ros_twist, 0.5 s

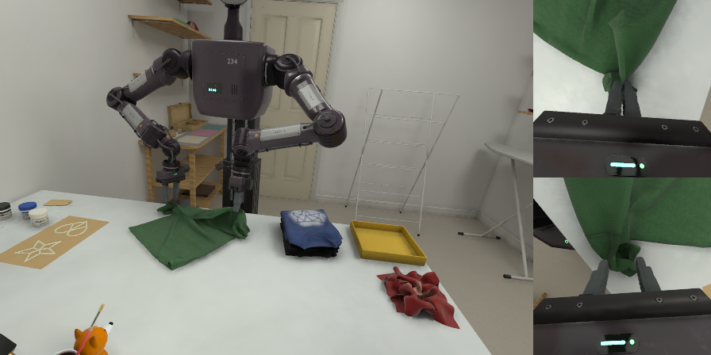R 219 -187 62, 10 0 -99, 96 -25 10, 40. L 251 112 92, 26 0 -97, -97 0 -26, 3. Base. Camera 1106 424 548, -91 -22 -34, -26 96 7

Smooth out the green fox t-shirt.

right_twist: {linear: {x: -0.016, y: 0.009, z: -0.033}, angular: {x: 0.00, y: 0.06, z: 0.06}}
right_gripper: {position: 0.032}
left_twist: {linear: {x: 0.000, y: 0.000, z: 0.000}, angular: {x: 0.00, y: 0.00, z: 0.00}}
left_gripper: {position: 0.000}
cmd_vel: {linear: {x: 0.000, y: 0.000}, angular: {z: 0.000}}
